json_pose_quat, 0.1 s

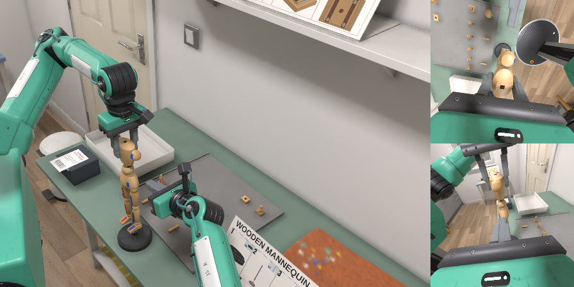R 427 106 1092, -31 91 -27, 95 33 0, 0. L 389 217 1140, 1 1 -100, -94 -33 -1, 42. Base. Camera 247 -639 1795, 34 73 -60, 92 -39 5
{"right": {"position": [0.427, 0.106, 1.092], "rotation": [0.492, -0.463, -0.649, -0.349], "gripper": 0.000}, "left": {"position": [0.389, 0.217, 1.140], "rotation": [0.006, -0.815, 0.580, 0.000], "gripper": 0.042}, "base": [0.000, 0.000, 0.000]}

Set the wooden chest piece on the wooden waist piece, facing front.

{"left": {"position": [0.389, 0.216, 1.136], "rotation": [0.006, -0.812, 0.583, 0.001], "gripper": 0.032}}
